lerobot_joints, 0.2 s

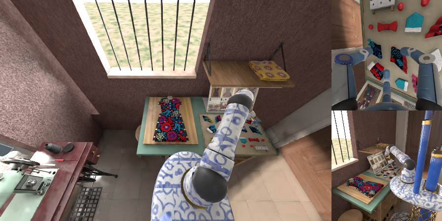R joints 30 68 -19 61 -18 50 -84, 462 -492 89, -27 -45 -85, 45 73 -52, 72, tips 0 -44 146, 38 22 147, -38 22 147. Torso joints 591. Base. Head 0 52. Camera 16 151 829, 62 0 -78, 0 -100 0
{"j1.pos": 29.5, "j2.pos": 68.1, "j3.pos": -19.2, "j4.pos": 60.6, "j5.pos": -17.5, "j6.pos": 50.5, "j7.pos": -84.0, "grip.pos": 50, "thumb_x.pos": 0.0, "thumb_y.pos": -44.2, "thumb_z.pos": 146.4, "index_x.pos": 37.8, "index_y.pos": 21.7, "index_z.pos": 146.7, "middle_x.pos": -37.8, "middle_y.pos": 21.7, "middle_z.pos": 146.7, "t1.pos": 590.8, "forward.pos": 0.0, "left.pos": 0.0, "turn_left.pos": 0.0, "pan.pos": 0.1, "tilt.pos": 51.6}

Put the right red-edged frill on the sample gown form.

{"j1.pos": 29.6, "j2.pos": 68.4, "j3.pos": -19.3, "j4.pos": 60.5, "j5.pos": -17.7, "j6.pos": 49.8, "j7.pos": -83.9, "grip.pos": 51, "thumb_x.pos": 0.0, "thumb_y.pos": -44.1, "thumb_z.pos": 146.4, "index_x.pos": 38.0, "index_y.pos": 22.0, "index_z.pos": 146.7, "middle_x.pos": -38.1, "middle_y.pos": 21.9, "middle_z.pos": 146.7, "t1.pos": 590.8, "forward.pos": 0.0, "left.pos": 0.1, "turn_left.pos": 0.0, "pan.pos": 0.2, "tilt.pos": 51.6}
